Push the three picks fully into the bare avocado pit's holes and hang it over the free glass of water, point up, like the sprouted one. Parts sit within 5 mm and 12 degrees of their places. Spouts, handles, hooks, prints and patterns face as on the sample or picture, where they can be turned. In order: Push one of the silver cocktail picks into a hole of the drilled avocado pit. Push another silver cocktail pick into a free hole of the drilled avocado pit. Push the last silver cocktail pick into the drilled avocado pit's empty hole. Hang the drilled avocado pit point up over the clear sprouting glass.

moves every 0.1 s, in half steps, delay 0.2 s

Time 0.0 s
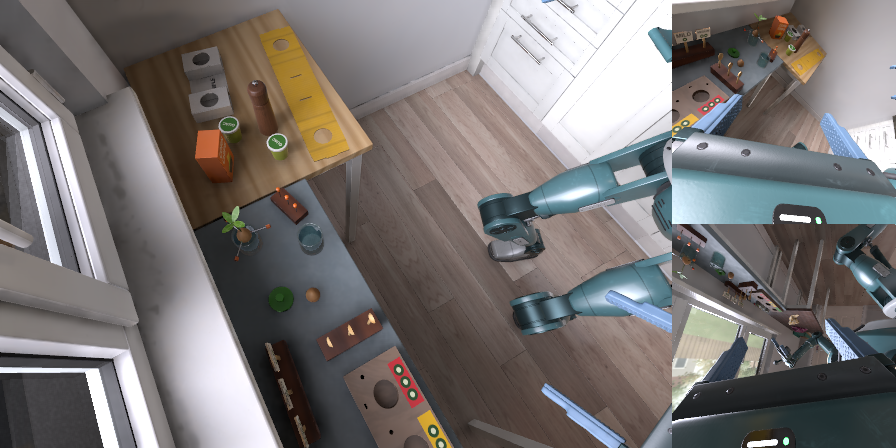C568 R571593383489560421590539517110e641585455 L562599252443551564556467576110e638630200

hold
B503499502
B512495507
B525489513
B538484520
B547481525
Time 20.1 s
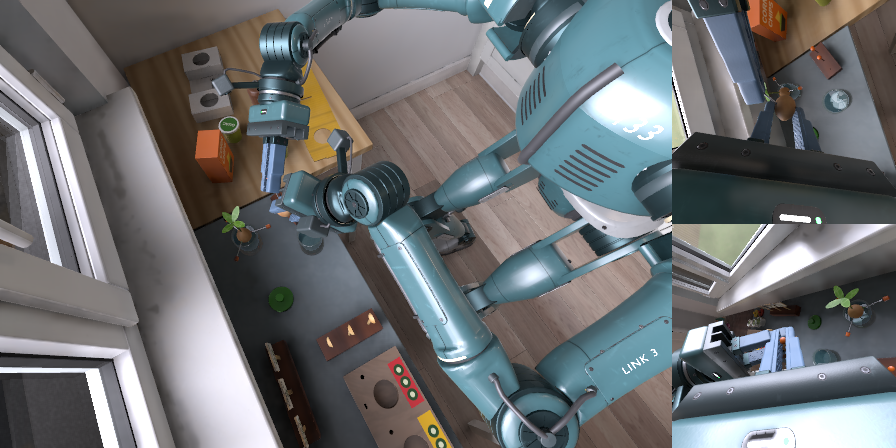C568 R469620310489546412432561540007e510618421 L474629305438575525575565488027e549612234

R502510497509516489500
R502508497515526481500
R502510497516526479500
R502510497511518486500
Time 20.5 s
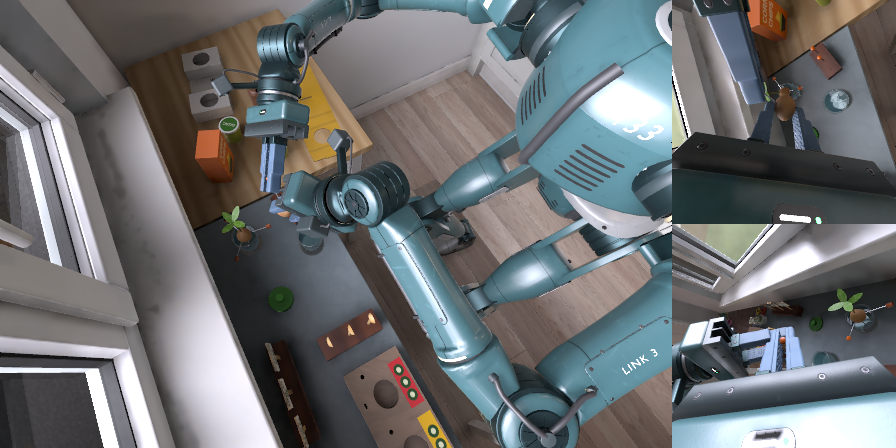C568 R469620310485548414437562546007e510617421 L474629305438575525575565488027e549612234

hold
hold
hold
R504504498
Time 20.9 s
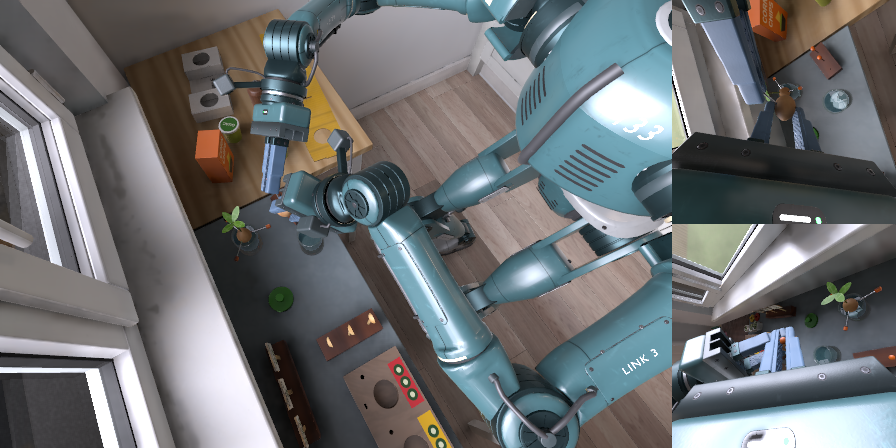C568 R469620311481553417444564553007e509615421 L474629305438575525575566488027e549612234

R503500499
R500496500
R497494501
hold
R500498500
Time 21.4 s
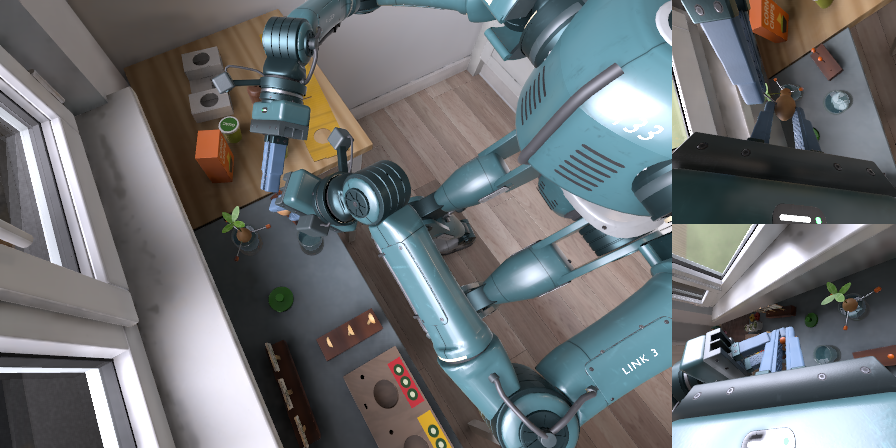C568 R469619311482554418444564553007e509614420 L474628305438574525574566488027e549612234

hold
hold
R498500499500500500510
hold
hold
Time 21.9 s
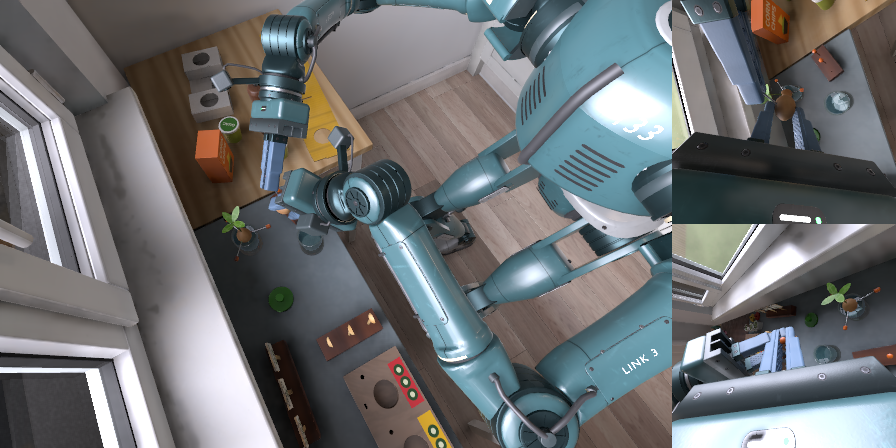C568 R469619311482554418444564554007e509614420 L474627306437574526574567488027e549612234

hold
hold
R500500500501498498500
R499498502503496495500
R498494503511488490500
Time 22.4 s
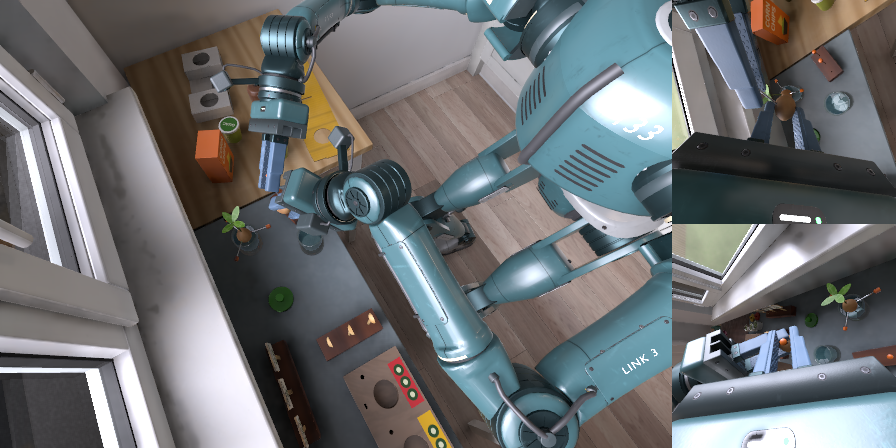C568 R469619311483554418444564553017e508614420 L474628306438574526574567488027e549612234

R497492508518478483500
R496490509524472478500
R497488512526470474500
R497484512529468474500
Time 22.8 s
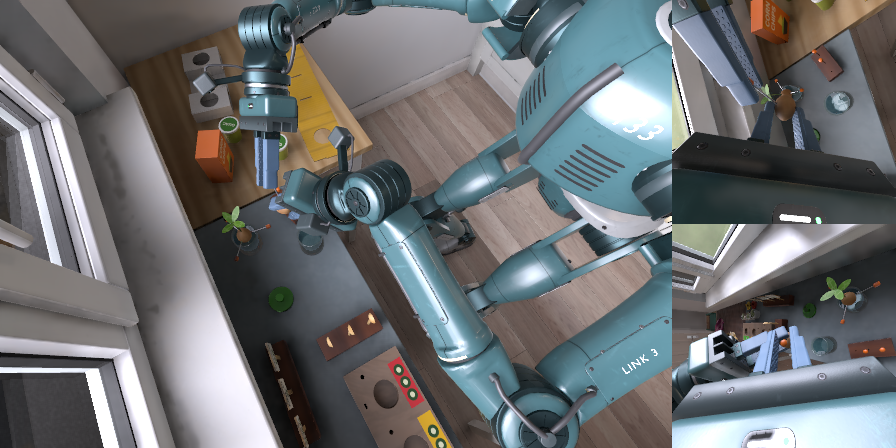C568 R468617312500564423444564553017e504611414 L474628306438574526574567488027e549612234

R497484512528470475500
R498486511523476479500
R499492509516482487500
R498496506507490493500
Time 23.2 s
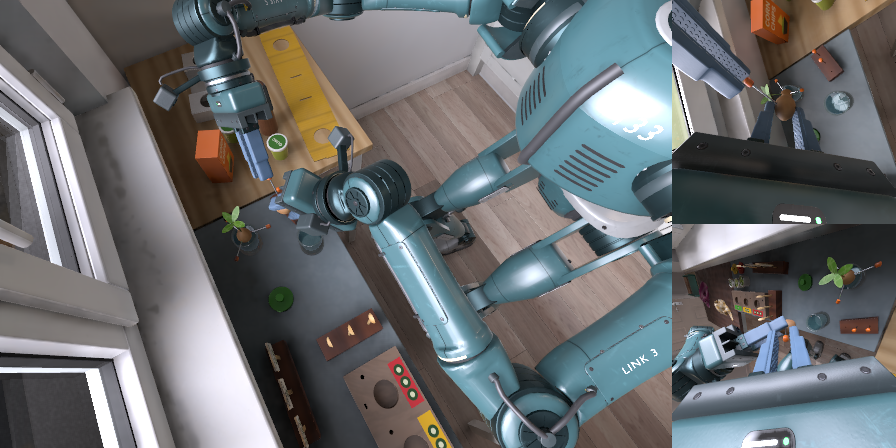C568 R468614315528575440444564553017e498603400 L474628306438574526574567488027e549612234

hold
hold
hold
R500500500500502500483
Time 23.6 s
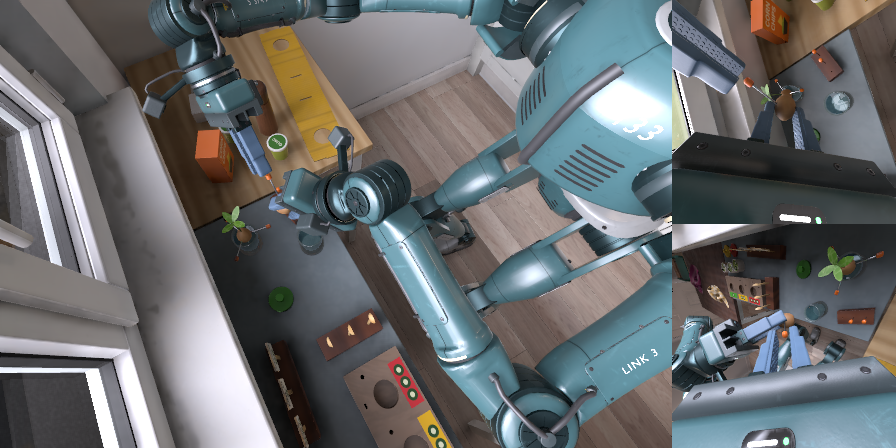C568 R468613315533575443444564553017e497601397 L474628306438574526574567488027e549612234

hold
hold
hold
hold
hold
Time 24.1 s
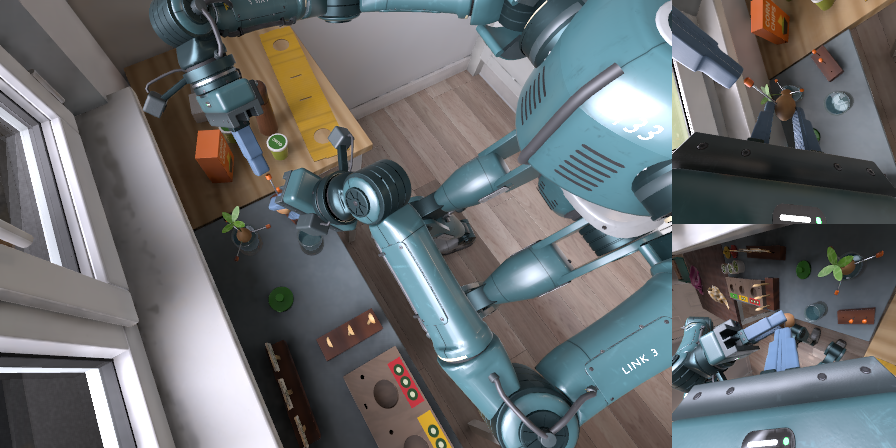C568 R468613315533575443445564553000e497601397 L474628306438574526574567488027e549612234

R504504501
R506508502
R507508500
R507508497
R503512495
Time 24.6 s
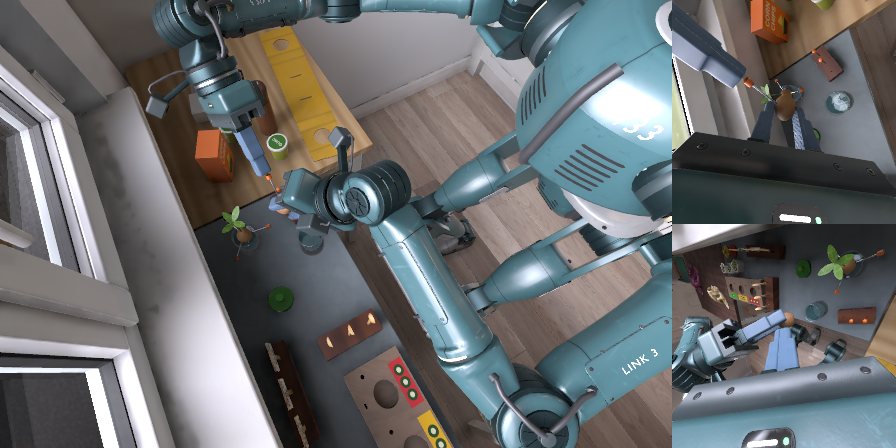C568 R469615316533575443445564553000e497602398 L474628306438574526574567488027e549612234

R504516493
R505520492
R509522489
R509524489
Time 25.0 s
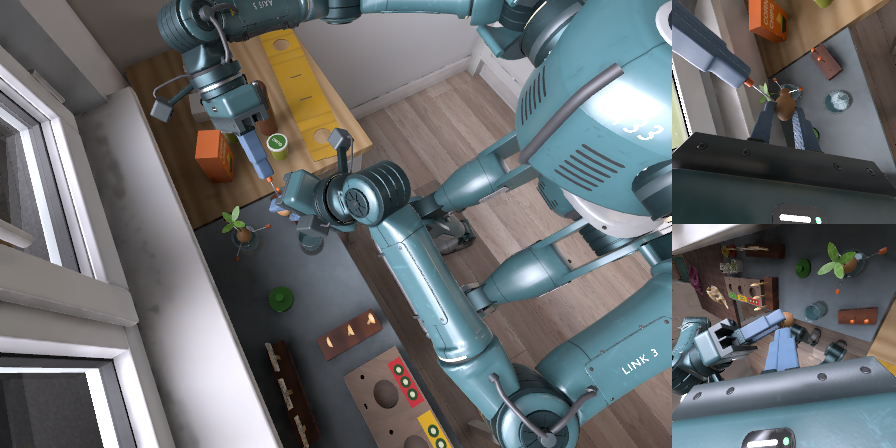C568 R469616315532575443445564553000e498603398 L474629305438575525575566488027e550612234

R509526489
hold
hold
hold
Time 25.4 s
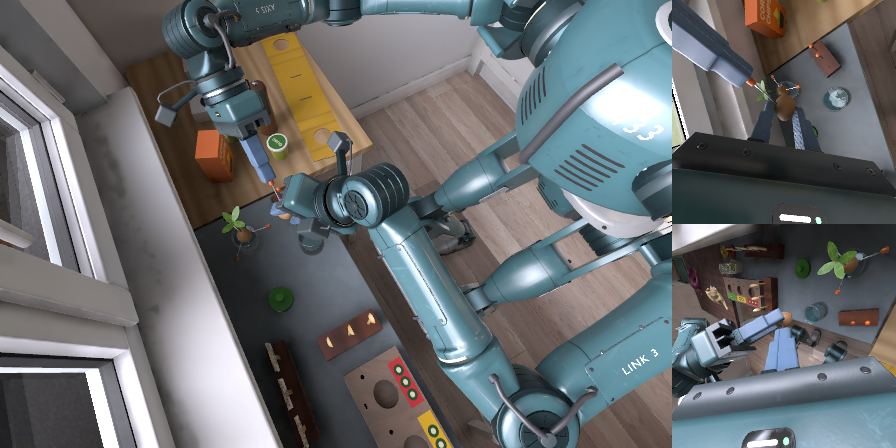C568 R469618315532575442445564553000e498604399 L474630304439576523576564488027e550612234

R508516488
R509514487
R509512487
R509512487
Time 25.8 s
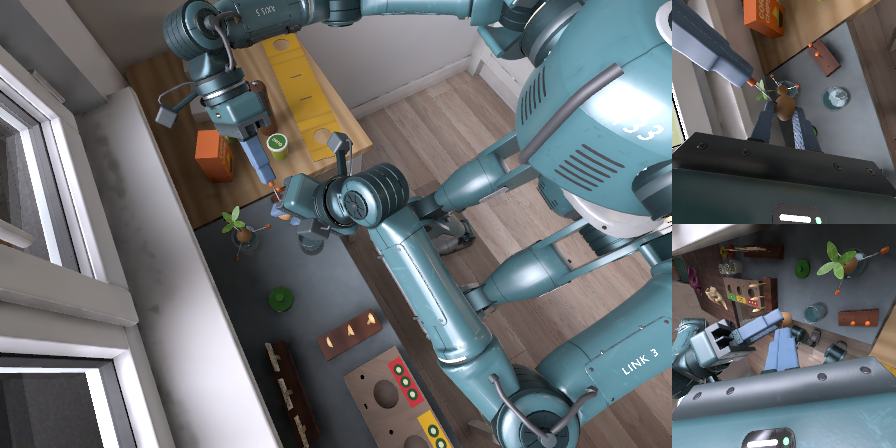C568 R469618314532575443445564553000e498604398 L474630304439576523576564488027e550612234

hold
hold
hold
R509520487
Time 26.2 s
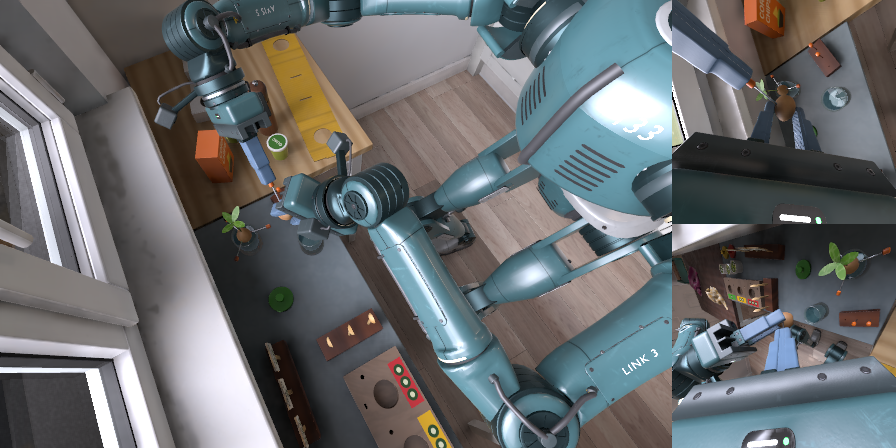C568 R469618314532575443445564553000e498604398 L474630304439576523576564488027e550612234

R510524485
hold
R512520489
hold
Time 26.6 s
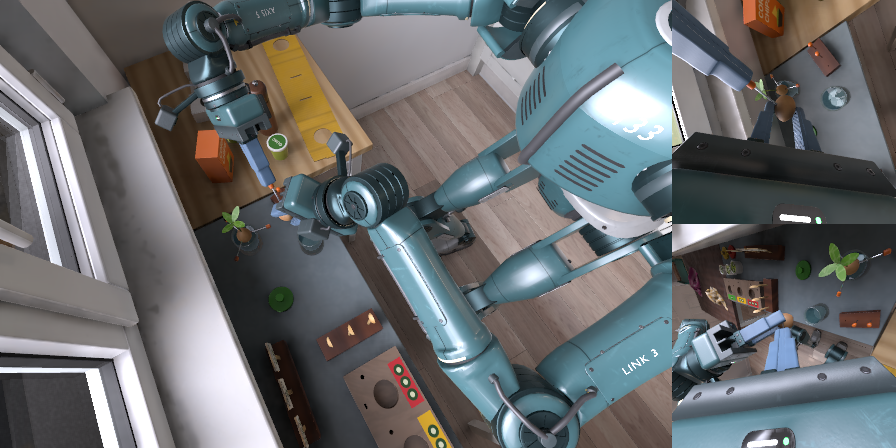C568 R469618313532575442445564553000e498604398 L474630304440576523576564487027e550612234

hold
R510522488
R513526487
R514528485
R514528485
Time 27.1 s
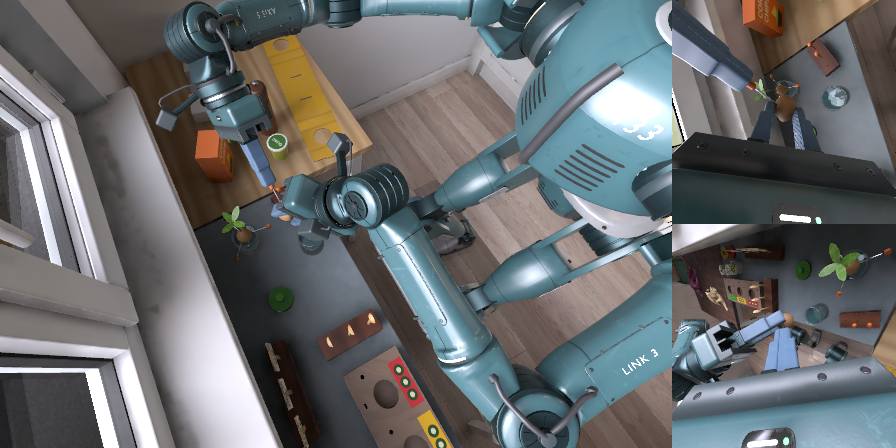C568 R469619313532575442445564553000e498605398 L474630304440576523576564487027e550612234

R514528485
hold
hold
hold
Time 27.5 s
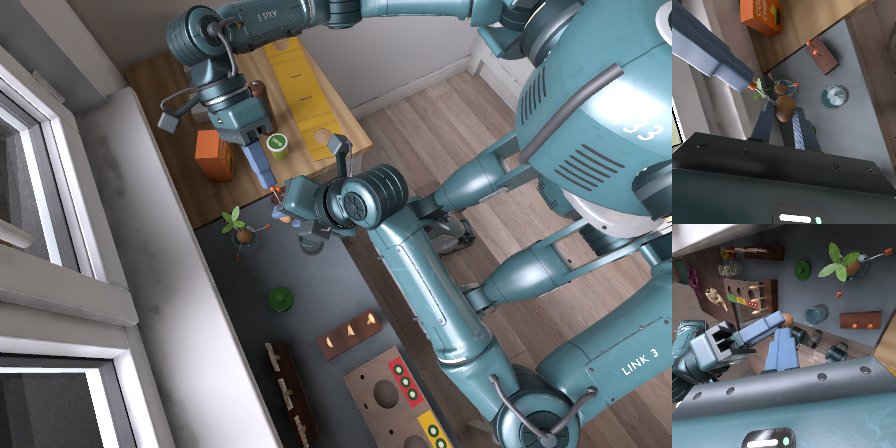C568 R470620313531575442445564553000e498605398 L475631304440577523576563487027e550612234

R514528485
R517532485
R518532483
hold
hold
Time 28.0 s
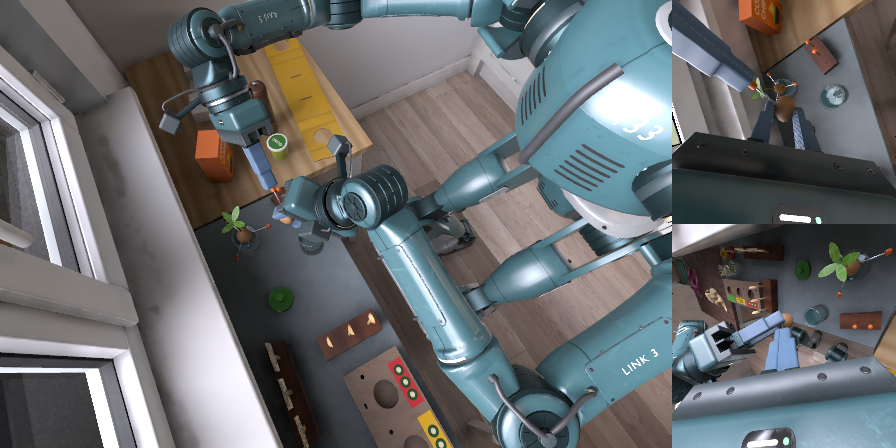C568 R470620313531575442445564553000e498605398 L475631303441577522577563487027e550612234

hold
hold
hold
hold
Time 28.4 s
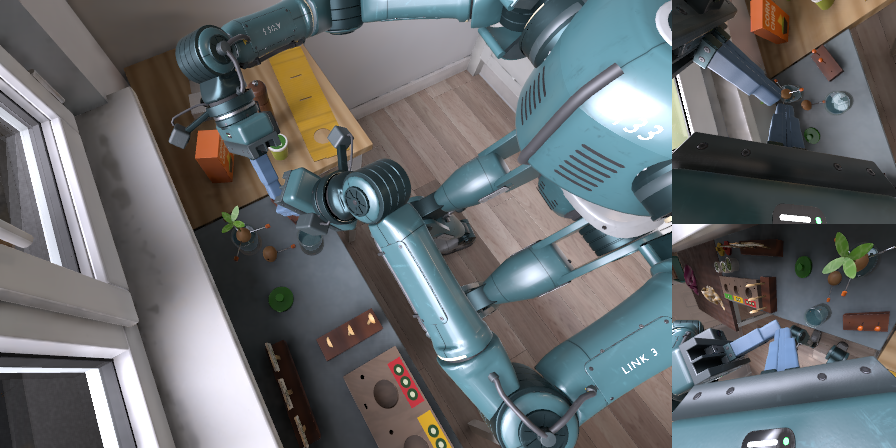C568 R472624311533575443445564553000e498607397 L474627306438574526574566488000e549612234

hold
hold
hold
hold
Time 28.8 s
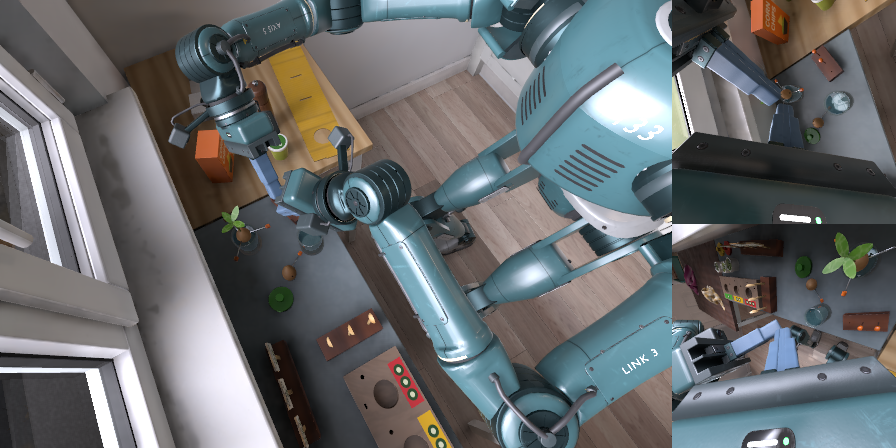C568 R472624311533575443445564553000e498607397 L474628306438574526574567488000e549612234

hold
hold
hold
hold
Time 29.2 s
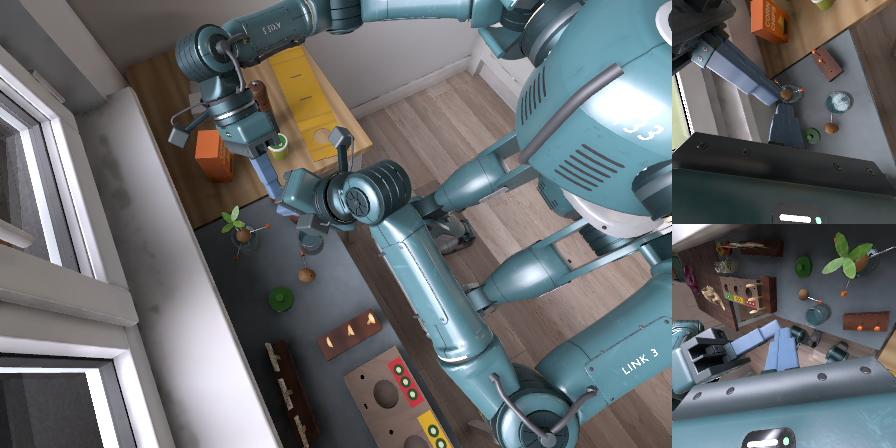C568 R472624311533575443445564553000e498607397 L474628306438574526574567488000e549612234

hold
hold
hold
hold
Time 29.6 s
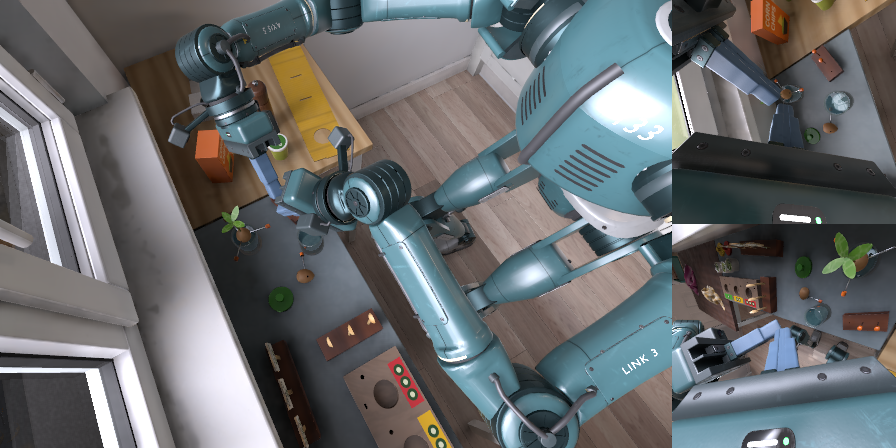C568 R472624311533575443445564553000e498607397 L474628306438574526574567488000e549612234

hold
hold
hold
hold
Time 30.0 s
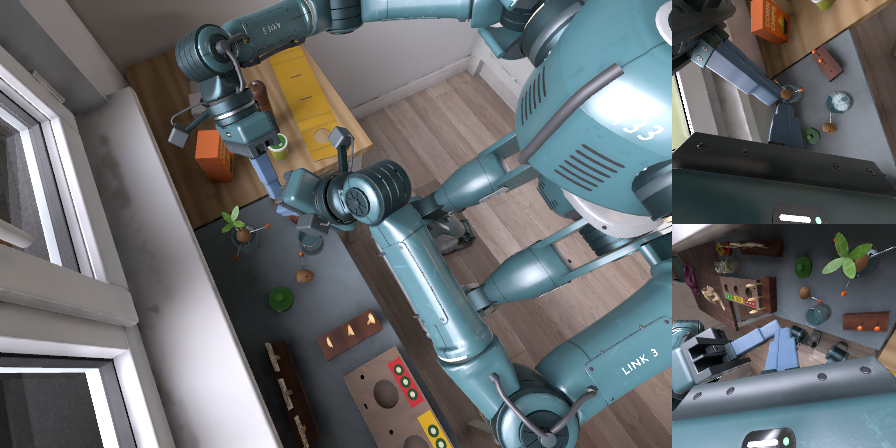C568 R472624311533575443445564553000e498607397 L474628306438574526574567488000e549612234

hold
R497492505500500500517 L500500500500500500524
R492484512 L500500500500498500500
R489474521503502495500 L499502497506488499500
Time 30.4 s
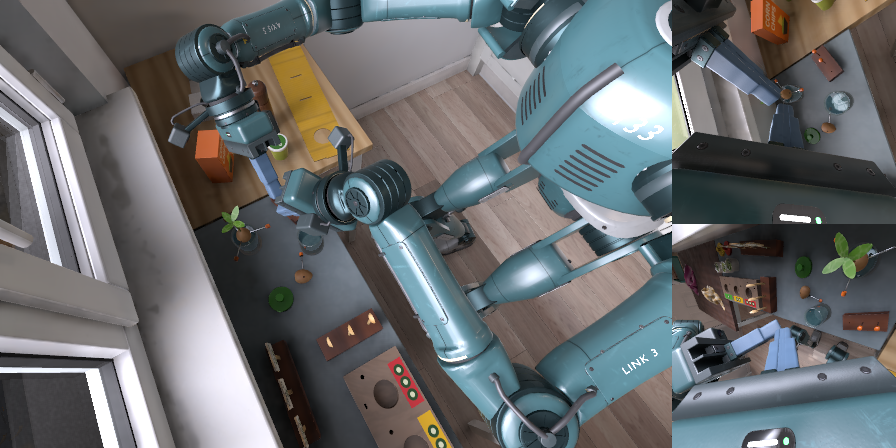C568 R472623311533575443445564553000e498607397 L474628306438574526574567488000e549612234

R486468529507504490500 L499502494511474498500
R485468531511510479500 L498504489519452496500
R486474532518514469500 L497506486525432495500e491524528
R491482528521516464500 L498510484529422495500e488530540
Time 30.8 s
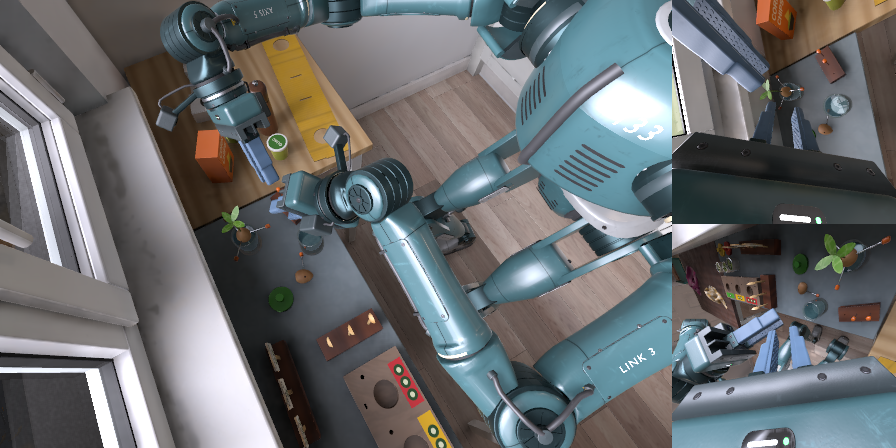C568 R469617317537575445452566558017e497603397 L473628304435573519575565508024e549614236

R494486524521516464500 L499510483532418495500e485520541
R495490518516514472500 L502510482532416495500e481490529
R497494512511508483500 L503512481532416495500e477458516
R498496506505504492500 L503516481532414495500e477444514
